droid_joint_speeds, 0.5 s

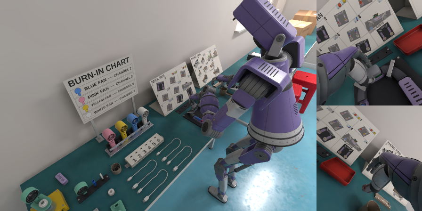R joints -6 12 9 129 13 -47 -4, 400 -257 110, 39 -7 -92, 92 7 38, 45, tips 15 16 124, 24 77 126, 6 77 126, -10 40 66. L joints 32 18 -50 111 -5 -84 52, 412 25 61, 0 0 -100, -100 1 0, 25, tips 15 -26 124, 23 -66 125, 6 -65 125, -10 -42 56. Torso joints 497. Base. Camera -98 878 899, 56 -51 -65, -70 -71 -5

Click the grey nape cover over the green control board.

[0.00, 0.00, 0.00, 0.00, 0.00, 0.00, 0.00, 0.52, 0.000, 0.000, 0.000, 0.000, 0.000, 0.000, 0.000, 0.000, 0.000, 0.000, 0.000, 0.000, -0.04, 0.00, -0.02, -0.14, -0.04, 0.17, 0.02, 0.90, -0.001, -0.002, 0.000, 0.000, 0.000, 0.000, 0.000, 0.000, 0.000, 0.000, -0.004, -0.003, 0.000, 0.000, 0.000, 0.000]
